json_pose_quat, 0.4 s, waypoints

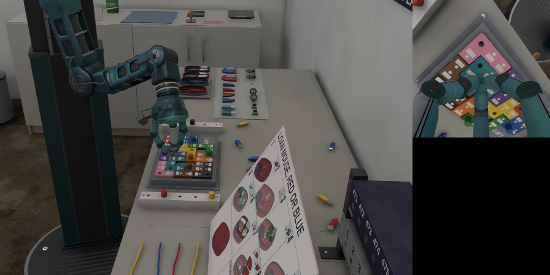R 354 262 87, 0 0 -100, -100 -3 0, 9, tips 0 -12 152, 11 6 152, -12 7 153. Base. Camera 1399 95 687, -85 22 -47, 24 97 0
{"arm": {"position": [0.354, 0.262, 0.087], "rotation": [0.000, -0.717, 0.697, 0.001], "gripper": 0.009, "thumb": [0.000, -0.012, 0.152], "index": [0.011, 0.006, 0.152], "middle": [-0.012, 0.007, 0.153]}, "base": [0.000, 0.000, 0.000]}

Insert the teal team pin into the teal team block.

{"arm": {"position": [0.357, 0.257, 0.075], "rotation": [0.000, -0.713, 0.702, -0.002], "gripper": 0.000, "thumb": [0.000, -0.003, 0.148], "index": [0.001, 0.000, 0.147], "middle": [-0.001, 0.000, 0.147]}}
